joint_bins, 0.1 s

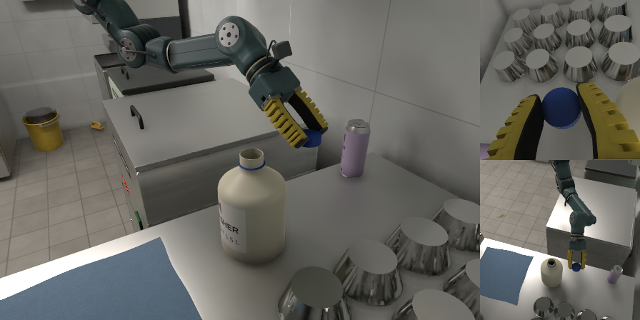R joints -40 -18 47 71 -22 -52 -152, 475 235 185, 75 24 -62, 30 -95 0, 39. Torso joints 453. Base. Camera 903 -94 439, -79 36 -49, 43 90 -3

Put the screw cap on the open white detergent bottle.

136 124 133 134 131 121 125 12 128 128 128 128
